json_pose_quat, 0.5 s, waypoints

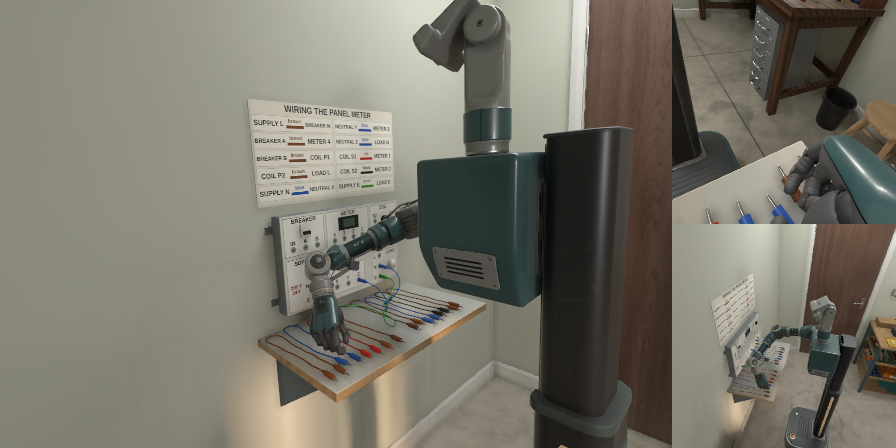R 373 69 39, -22 -29 -93, -61 78 -9, 11, tips 18 28 107, 18 65 108, 6 44 74, -10 40 66, -22 39 60. Base. Camera -235 580 474, 76 -63 -15, -64 -76 -6
{"arm": {"position": [0.373, 0.069, 0.039], "rotation": [0.153, 0.312, -0.932, 0.102], "gripper": 0.011, "thumb": [0.018, 0.028, 0.107], "index": [0.018, 0.065, 0.108], "middle": [0.006, 0.044, 0.074], "ring": [-0.010, 0.040, 0.066], "little": [-0.022, 0.039, 0.060]}, "base": [0.000, 0.000, 0.000]}

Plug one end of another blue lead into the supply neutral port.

{"arm": {"position": [0.404, 0.066, 0.034], "rotation": [0.256, 0.123, -0.958, 0.033], "gripper": 0.012, "thumb": [0.018, 0.028, 0.106], "ring": [-0.010, 0.041, 0.066], "little": [-0.021, 0.039, 0.060]}}
